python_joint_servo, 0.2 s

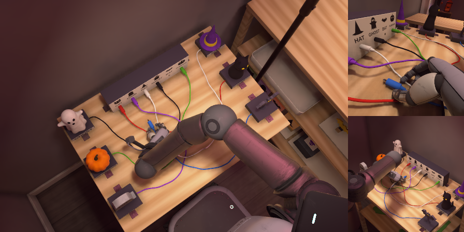R joints 90 -2 46 83 64 91 26, 517 -32 12, 65 -8 -75, -11 -99 0, 9, tips 13 23 105, 13 54 105, 5 36 62, -8 34 55. Torso joints 763. Base. Camera 270 95 1064, 21 -19 -96, -63 -77 1
arm.servo_j([1.567, -0.033, 0.804, 1.451, 1.116, 1.591, 0.459])
arm.gripper.move(0.009)
arm.move_thumb(0.013, 0.023, 0.105)
arm.move_index(0.013, 0.054, 0.105)
arm.move_middle(0.005, 0.036, 0.062)
arm.move_ring(-0.008, 0.034, 0.055)
torso.move(0.763)
base.move(0.000, 0.000, 0.000)

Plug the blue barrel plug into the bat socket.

arm.servo_j([1.562, -0.033, 0.801, 1.443, 1.112, 1.582, 0.455])
arm.gripper.move(0.006)
arm.move_thumb(0.012, 0.027, 0.105)
arm.move_index(0.013, 0.050, 0.105)
arm.move_middle(0.005, 0.037, 0.062)
